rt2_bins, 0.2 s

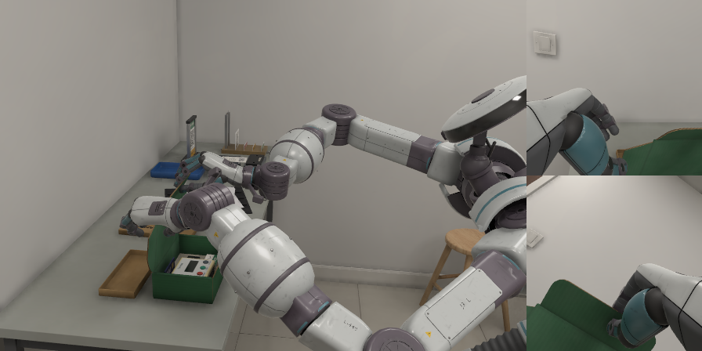R 933 2 272, 84 2 -54, 54 1 84, 0, tips 20 49 152, 26 68 154, 6 67 154. L 936 236 246, 22 -65 -73, -97 -12 -19, 42, tips 22 -27 153, 30 -89 154, 6 -89 154. Base. Camera 555 1343 764, 11 -94 -32, -99 -13 3

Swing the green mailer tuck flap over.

0 123 128 124 129 99 129 254 128 128 128 128 128 128 128 128 128 128 128 128 128 128 128 166 128 128 128 128 128 128 128 128 128 128 128 128
